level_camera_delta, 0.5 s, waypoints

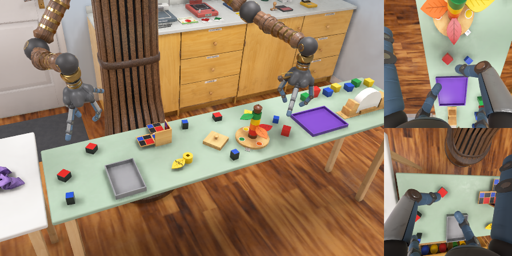R -421 881 1212, 6 98 20, 95 0 -31, 56, tips 0 -38 179, 146 0 158, 0 38 179, -142 0 162. L 526 881 1388, 0 100 0, -92 0 38, 56, tips 0 38 179, 146 0 157, 0 -38 179, -142 0 161. Base. Camera 1080, 3 61 79, 100 -4 0

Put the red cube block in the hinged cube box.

R500616500500500500501i500500500m500500500r496500496 L500616500500500500501t500500500i501500501m500500501r496500497 B500500500
